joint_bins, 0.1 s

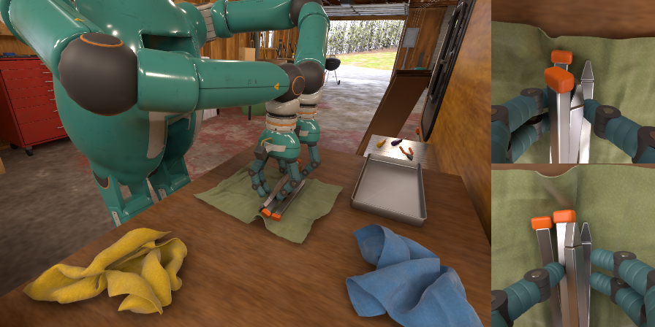R joints 76 32 -69 90 74 -88 -109, 447 -41 841, -1 0 -100, -100 -1 1, 22, tips 0 -16 145, 12 23 146, -12 21 146. L joints 101 39 -107 94 -82 57 72, 452 76 841, 1 -1 -100, 100 1 1, 12, tips 0 15 144, 12 -14 145, -12 -15 146. Torso joints 483. Base. Camera 655 -511 1138, -47 78 -41, 85 53 3

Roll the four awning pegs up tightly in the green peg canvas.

128 128 128 128 128 128 128 45 128 128 128 128 128 128 128 128 128 128 128 128 128 128 128 128 43 128 128 128 128 128 128 128 128 128 128 128 128 128
